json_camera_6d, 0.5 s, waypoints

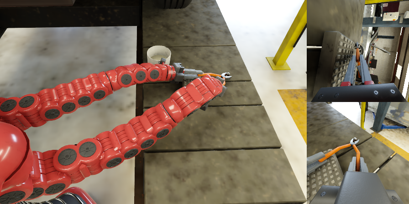R 290 -67 965, 45 -9 89, 78 53 -34, 11. L 203 -124 1001, 91 -1 40, 25 -77 -59, 12. Camera 1810, 1 -64 -77
{"right": {"position": [0.290, -0.067, 0.965], "rotation": [0.444, -0.842, -0.305, 0.775, 0.532, -0.341], "gripper": 0.011}, "left": {"position": [0.203, -0.124, 1.001], "rotation": [-0.314, -0.640, 0.701, 0.254, -0.768, -0.588], "gripper": 0.012}}

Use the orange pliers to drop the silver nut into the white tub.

{"right": {"position": [0.282, -0.073, 0.966], "rotation": [0.457, -0.833, -0.311, 0.736, 0.551, -0.395], "gripper": 0.000}, "left": {"position": [0.207, -0.116, 0.989], "rotation": [-0.374, -0.640, 0.671, 0.254, -0.766, -0.590], "gripper": 0.000}}
